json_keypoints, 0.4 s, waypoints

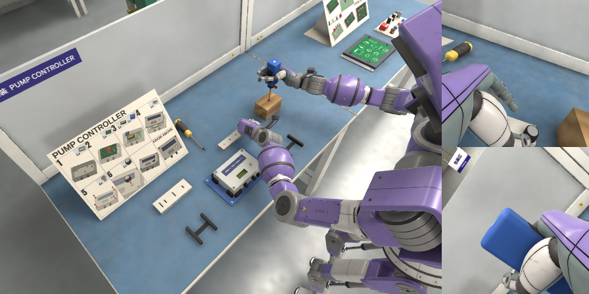R 634 -262 219, 64 77 -5, 77 -64 2, 5, tips 17 31 122, 21 58 123, 5 45 120, -12 52 120. L 600 -150 61, 22 -74 -64, -96 -28 -1, 22, tips 15 -21 124, 15 -73 125, 6 -43 75, -10 -40 66. Base. Camera 214 596 1006, 35 -48 -80, -82 -57 -2
{"right": {"points": [557.2, -354.3, 224.2, 623.9, -253.9, 218.3, 643.3, -269.9, 218.7], "thumb": [16.9, 31.4, 122.1], "index": [21.4, 58.3, 123.3], "middle": [5.0, 44.7, 119.9], "ring": [-12.4, 51.9, 119.8]}, "left": {"points": [572.7, -61.8, 137.3, 579.5, -156.0, 60.3, 619.9, -144.1, 60.9], "thumb": [14.8, -20.8, 124.2], "index": [15.4, -72.5, 125.3], "middle": [6.3, -43.4, 74.5], "ring": [-10.0, -40.3, 66.3]}, "base": [0.0, 0.0, 0.000]}

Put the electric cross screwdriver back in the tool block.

{"right": {"points": [556.5, -354.6, 180.7, 625.3, -256.0, 174.1, 640.7, -268.7, 174.3], "thumb": [17.4, 46.4, 117.2], "index": [20.5, 52.2, 121.3], "middle": [4.0, 47.7, 121.9], "ring": [-12.3, 52.7, 120.7]}, "left": {"points": [573.1, -62.3, 136.4, 579.8, -156.4, 59.4, 620.1, -144.6, 60.0], "thumb": [15.0, -21.2, 124.2], "index": [15.3, -72.6, 125.2], "middle": [6.2, -43.4, 74.5], "ring": [-9.9, -40.3, 66.4]}, "base": [0.1, -0.1, 0.000]}
